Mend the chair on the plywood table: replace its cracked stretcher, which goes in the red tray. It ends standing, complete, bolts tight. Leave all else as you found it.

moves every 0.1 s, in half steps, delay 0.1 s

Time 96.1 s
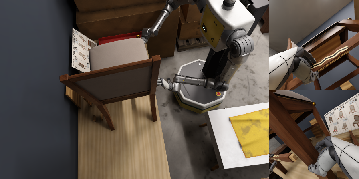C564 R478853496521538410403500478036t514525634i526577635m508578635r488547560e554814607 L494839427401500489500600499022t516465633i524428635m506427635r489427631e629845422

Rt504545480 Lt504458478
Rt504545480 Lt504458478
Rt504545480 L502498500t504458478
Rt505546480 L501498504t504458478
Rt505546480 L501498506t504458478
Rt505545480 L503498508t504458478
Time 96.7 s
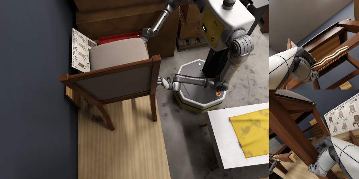C564 R478853496521537410403500478036t514525634i526577635m508578635r488547560e554814607 L494839428401500489500600499022t516465633i524428635m506427635r489427631e629845423

Rt505545480 L503498508t504458478
Rt505546480 L503498510t504458478
Rt505545480 L503498508500502500500t504458478
Rt505546480 L503498506t503458478
Rt505545480 Lt503458478
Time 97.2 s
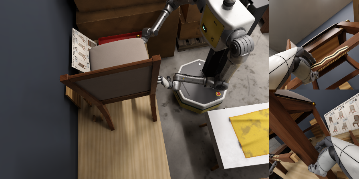C564 R478853496521537410403500478036t514525634i526577635m508578635r488547560e554814607 L494839431401500490500600499021t516465633i524428635m506427635r489427631e629845424

Rt505545480 Lt503458478
Rt505545480 Lt503458478
Rt503536487i498481495m498481493 Lt503458478
Rt501513497i500493499m499493498 L503498504t503458478
Rt500499500i500501500m501500500 L508498513500502500500t503458478
Rm501501500 L518502519498504500500t503458478
Ri500501500 L532506520496506497500t503458478e524500487
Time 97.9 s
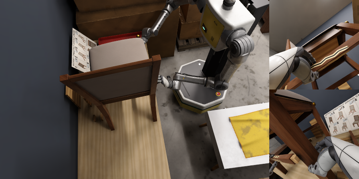C564 R478853496521537410403500478039t514523634i526578636m507578636r488547560e554814607 L495839433400500491500600499021t516465633i524428635m506427635r489427631e629845424

Rt500500499m500501500 L545512522492506497500t503458478
R502496502t500498500i500502500m500502500 L555518525488506496500t503458478
R497486524t499493499i499506499m499506499r500499503 L554522531486506496500t503458478
R492476547t499492500i499510499m499508499r501497507 L543524540484506496500t503458478
R493468556504502501500i500507500r501497507e494446544 L526526550482508496500t503458478
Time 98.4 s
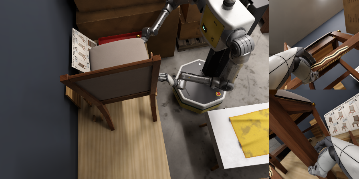C564 R478852498521538410403500478046t514520634i526582636m508582636r488547561e553812609 L506844440400503495504599490021t516465633i524428635m506427635r489427631e640845422

R502462549508502499500i500503500m500502500r500498507e524478531 L512532560478508495500t503458478
R520454535514502498500t500500501i500498500 L499534566476510495500t503458478
R531448524521506497500m500499500r500500503 L493536572477510493500t503458478
R540454517523508497500t500501500 L488536575477510491500t503458478
R545468512525508497500 L488536575477510491500t502458478
